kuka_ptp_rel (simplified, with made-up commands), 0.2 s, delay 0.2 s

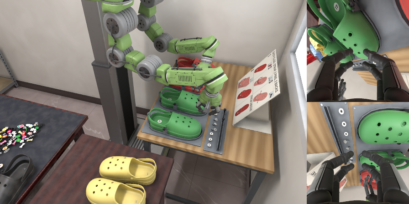R joints 13 -10 80 36 78 -147 -126, 504 -221 154, -4 31 -95, -100 3 5, 18, tips 18 -17 146, 18 17 146, -18 18 147, -18 -18 147. L joints -15 -21 59 71 79 -127 -61, 427 -35 119, -6 -55 -83, 62 63 -46, 23, tips 18 20 147, 18 -20 147, -18 -20 147, -18 20 146. Torso joints 708. Base. Camera 549 -1043 898, -28 70 -66, 94 34 -3

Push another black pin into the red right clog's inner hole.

R: GRIP(18.3)
L: PTP_REL {A1 0.65, A2 3.60, A3 -0.95, A4 -5.39, A5 0.45, A6 5.18, A7 8.98}
L: GRIP(23.0)
